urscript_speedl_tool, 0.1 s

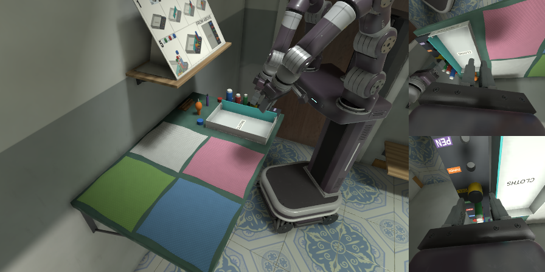R 244 616 1031, -26 96 12, -43 0 -90, 54. L 218 488 755, -22 93 30, -80 1 -60, 15. Base. Camera 704, -1 64 77, 100 1 0

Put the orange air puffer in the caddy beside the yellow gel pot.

speedl(in_tool([-0.081, 0.090, -0.094, -0.02, -0.25, 0.00]), a=5) # right
rq_move(109) # right
speedl(in_tool([0.000, 0.000, 0.000, 0.00, 0.00, 0.00]), a=5) # left
rq_move(214) # left
set_base([0.000, 0.000, 0.00])
